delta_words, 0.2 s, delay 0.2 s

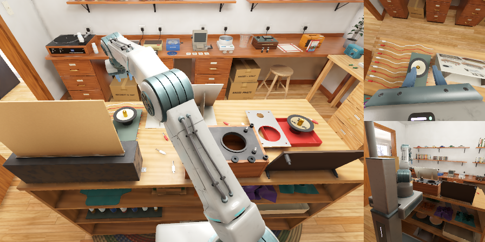R -264 422 715, -15 85 50, 96 1 29, 41. Base. Head -3 45. Camera 737, 0 70 71, 100 0 0

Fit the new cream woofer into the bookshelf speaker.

R left 53 down 71 away 12 tipaway 1 ccw 5 B500500500
